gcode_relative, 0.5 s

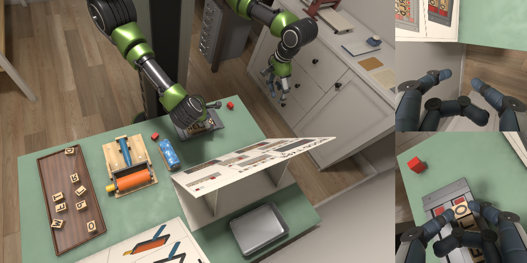R 344 27 39, 4 48 -88, 94 -31 -13, 0, tips 0 -19 146, 12 19 147, -12 -22 98. L 390 282 147, 48 7 -88, -88 2 -48, 8, tips 0 24 146, 12 -23 147, -12 21 97. Base. Camera 726 -272 719, -44 30 -85, 40 91 12

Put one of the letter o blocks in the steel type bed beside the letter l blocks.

T1 G91 G1 X0.4 Y-2.2 Z-4.2 A0.0 B0.0 C0.0 S0.5
T2 G91 G1 X0.0 Y0.0 Z0.0 A0.0 B0.0 C0.0 S7.4
